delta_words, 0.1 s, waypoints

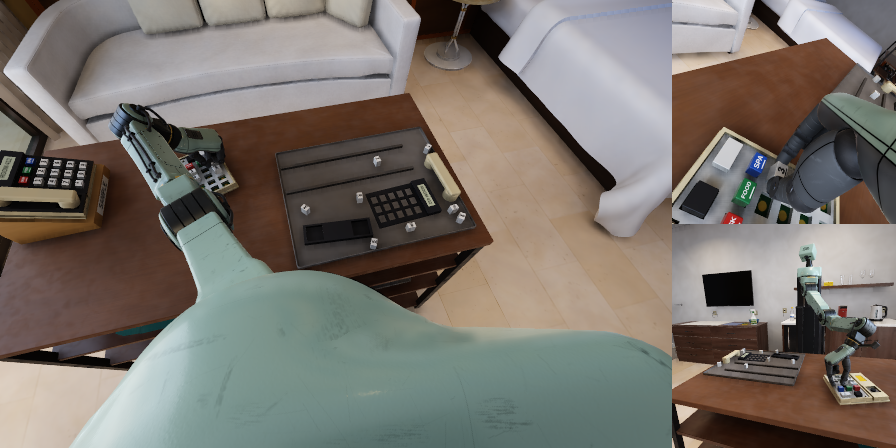R -384 684 615, -7 99 7, 86 2 50, 7, tips 19 38 149, 21 74 150, 8 54 76, -14 52 68. Base. Head -20 60. Camera 1526, 0 87 49, 100 0 0

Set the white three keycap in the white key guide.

R left 1 down 1 tipnear 1 tipright 1 close 7t502512497i502489496m500500500r500500500 B500500500 E501500
